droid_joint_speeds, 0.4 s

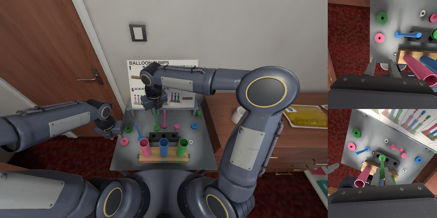R joints -25 36 24 88 -28 76 27, 404 41 276, 0 1 -100, 50 -87 0, 11. L joints -9 1 -6 129 -25 54 19, 309 237 197, 0 0 -100, 0 -100 0, 36. Torso joints 516. Base. Camera 48 1 744, 63 0 -78, 0 -100 0

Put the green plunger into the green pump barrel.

[0.11, -0.64, 0.10, 0.29, 0.25, 0.28, -0.14, 1.00, -0.32, 0.49, 0.26, -0.52, 0.09, 0.21, 0.49, 0.67, 0.000, 0.000, 0.000, 0.000]
